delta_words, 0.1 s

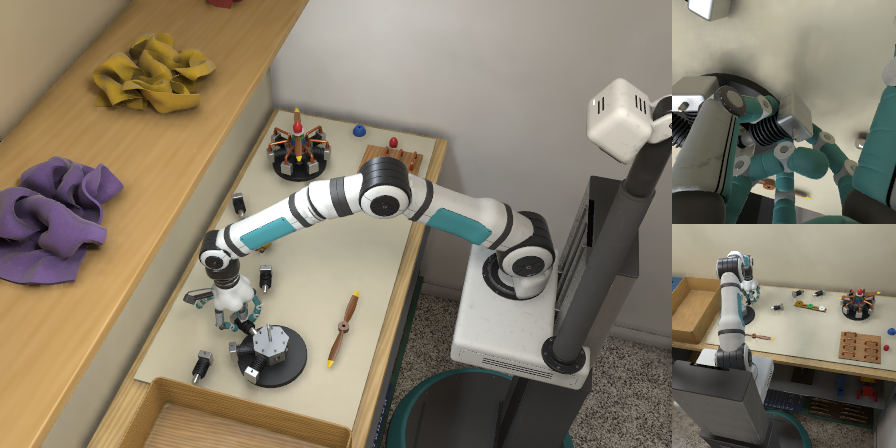R -234 1413 965, 12 99 -6, 66 -3 75, 31, tips 0 -23 146, 112 -36 129, 13 20 147, -13 20 148, 20 7 93. Base. Camera 1487, 0 74 67, 100 0 0

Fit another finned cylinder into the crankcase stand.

R right 5 near 5 tipaway 0 close 15t500511494i500500500m498492497r502492497l500500500
